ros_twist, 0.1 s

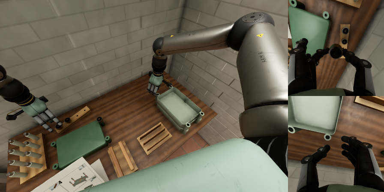R 572 -231 191, 1 0 -100, -59 81 0, 30, tips 0 -25 145, 23 23 146, 0 23 146, -23 23 146. L 540 387 209, 0 1 -100, 88 48 0, 30, tips 0 24 144, 23 -79 145, 0 -23 146, -23 -80 145. Base. Camera 130 -20 752, 59 -17 -79, -28 -96 0

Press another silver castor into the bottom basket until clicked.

right_twist: {linear: {x: 0.000, y: 0.009, z: 0.002}, angular: {x: 0.00, y: 0.00, z: 0.00}}
right_gripper: {position: 0.030}
right_thumb: {thumb_x: 0.000, thumb_y: 0.000, thumb_z: 0.000}
right_index: {index_x: 0.000, index_y: 0.000, index_z: 0.000}
right_middle: {middle_x: 0.000, middle_y: 0.000, middle_z: 0.000}
right_ring: {ring_x: 0.000, ring_y: 0.000, ring_z: 0.000}
left_twist: {linear: {x: 0.000, y: 0.009, z: -0.004}, angular: {x: 0.00, y: 0.00, z: 0.00}}
left_gripper: {position: 0.015}
left_thumb: {thumb_x: 0.000, thumb_y: 0.000, thumb_z: 0.000}
left_index: {index_x: 0.000, index_y: 0.000, index_z: 0.000}
left_middle: {middle_x: 0.000, middle_y: 0.000, middle_z: 0.000}
left_ring: {ring_x: 0.000, ring_y: 0.000, ring_z: 0.000}
cmd_vel: {linear: {x: 0.026, y: 0.128}, angular: {z: 0.47}}
